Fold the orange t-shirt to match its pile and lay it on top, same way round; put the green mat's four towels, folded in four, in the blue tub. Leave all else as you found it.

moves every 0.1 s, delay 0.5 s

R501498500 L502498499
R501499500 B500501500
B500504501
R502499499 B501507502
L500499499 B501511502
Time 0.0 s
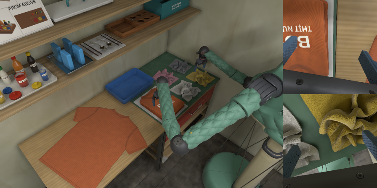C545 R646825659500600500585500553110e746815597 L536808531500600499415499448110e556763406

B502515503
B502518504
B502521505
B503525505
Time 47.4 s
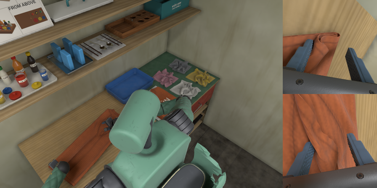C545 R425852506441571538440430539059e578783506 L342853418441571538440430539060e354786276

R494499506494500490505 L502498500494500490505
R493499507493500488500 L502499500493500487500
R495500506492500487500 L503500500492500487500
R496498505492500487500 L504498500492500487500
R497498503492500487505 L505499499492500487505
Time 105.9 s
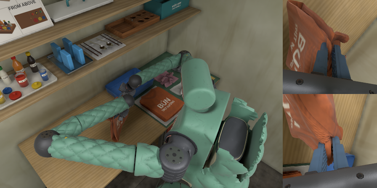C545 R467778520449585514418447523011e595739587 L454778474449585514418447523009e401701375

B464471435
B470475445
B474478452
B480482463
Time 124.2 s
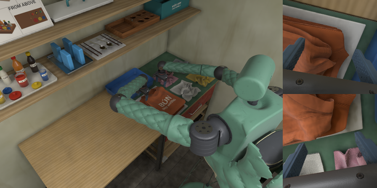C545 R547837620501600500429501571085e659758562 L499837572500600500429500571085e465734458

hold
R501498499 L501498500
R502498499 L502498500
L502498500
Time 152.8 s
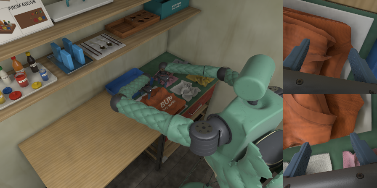C545 R548834610501600500429501570070e665760562 L508834573500600499429501571070e467734460

R530492468 L535492468e498499498
R533494466 L537493467500500500500e499502498
R533496465 L538496466e500505498
R532499465 L537499466500500500500e501505500
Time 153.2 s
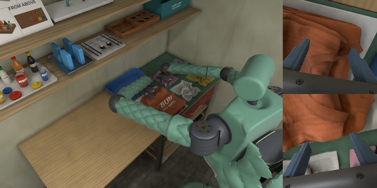C545 R554832604501600500429500570070e672761562 L514832567500600500429500571070e465733458

R533502463500500501500e532503494 L537502466501500501500
R536504461501500502500e536502492 L539504464
R535506462 L539506465501500501500
R533509464501500501500 L537509467501500501500
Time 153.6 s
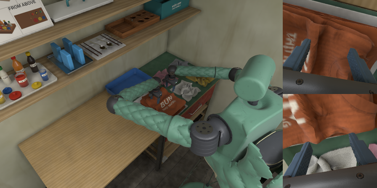C545 R568829589500600501429499570066e692762561 L531829552500600500429499571067e462731454

R525510471501500501500 L528510474501500501500
R517511480501500501500 L518511482501500501500
R510514487 L510513489
R504514494 L504514495
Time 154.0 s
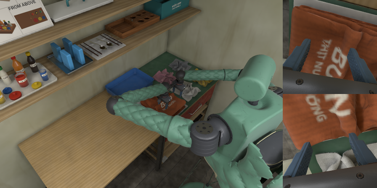C545 R583831573498600502429497570066e709762557 L548831537498600502429497570067e462733454

R502515497 L502516497500500500500
R501515497 L502516497e505508504
R501513498 L501513497
R501510498 L500510498
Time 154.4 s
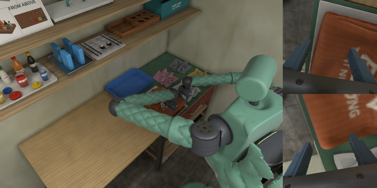C545 R591836564496600504429494570066e717764554 L556836529496600504429495570067e464738455

R500507498 L500507498
R500504498 L500504498
hold
hold
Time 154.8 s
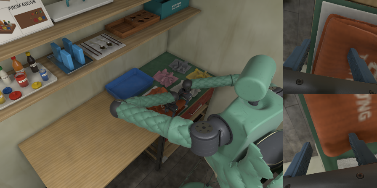C545 R592843563496600503429495570066e718766552 L557843528496600504429495570067e466741456

hold
hold
hold
R499498499
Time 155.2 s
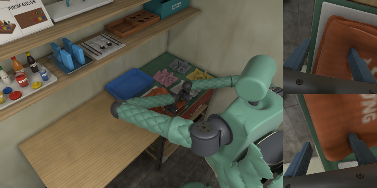C545 R592846563496600503429495570066e718768551 L558846528496600504429495570066e466743456

L499498498
hold
L499499499
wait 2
R499499498
R499500498 L500500498
R500501499 L500501498
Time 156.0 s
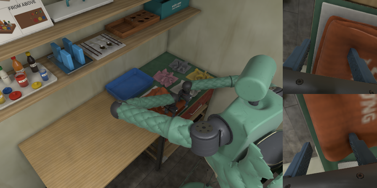C545 R592846563496600504429495570066e718768552 L557846528496600504429495570066e466743455

R500501499 L500501499
L499501499
R499500499
R499501499 L500500499
L500501499
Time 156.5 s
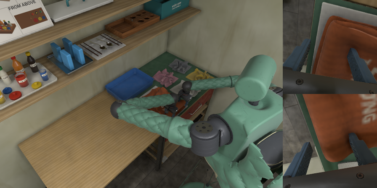C545 R592846563496600504429495570066e718768551 L557846528496600504429495570066e466744455

R500500498
R500500499 L499501498
R500500499
L500500499
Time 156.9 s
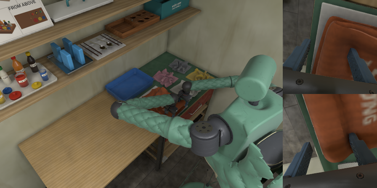C545 R592847563496600504429495570066e718768551 L557847528496600504429495570066e466744455

hold
hold
hold
hold
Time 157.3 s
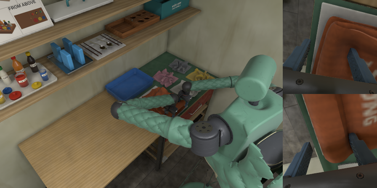C545 R592848563496600504429495570066e718769551 L557848528496600504429495570066e467745455

R500500498
L500500499
hold
R499499499500500500493 L499500498500500500493
hold
L500500499
R500500498
R500500499500500500494 L500500499500500500493
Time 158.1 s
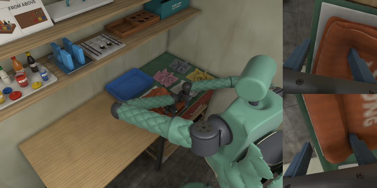C545 R592848563496600504429495570066e718769551 L557848528496600504429495570066e467745456

R499500500 L499500500
R498500501500500499494 L498500500500500499494
R497500501 L497500501
R497500501500500500493 L497500501500500500494
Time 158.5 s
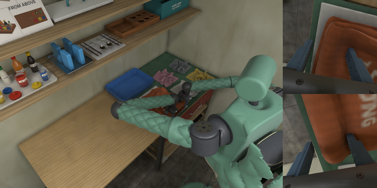C545 R592848563496600504429494570059e718769551 L557848528496600504429494570060e467745456

R497500502 L497500501
R498500502499500500494 L498500501500500500494
R497500502 L497500501
R497500502500500499494 L497501501499500499493
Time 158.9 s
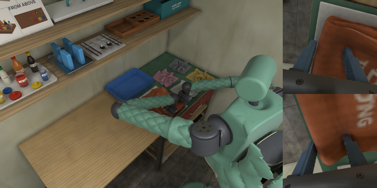C545 R591848564496600504429494570047e717769551 L556848529496600504429494570047e467745455

R497500502 L496500502
R497500502500500500494 L496500502500500500494
R497500502 L496501502
R498501502500500500493 L497501502500500500492
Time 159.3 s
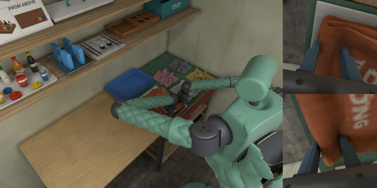C545 R590848565496600503429495570035e716769552 L555848530496600504429494570035e467745455

R498500502 L497500502
R497500502500500500493 L497500501500500500493
R497500503 L496500502
R497501502500501499494 L496501502501500500494
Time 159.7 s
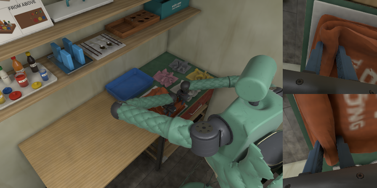C545 R589848566496600503429495570023e715769552 L554848531496600504429495570024e467744455

R497500502500501499494 L496500502501500500494
R497500502501500500500 L496501501500500500495
R497500503 L496501501
L497501501
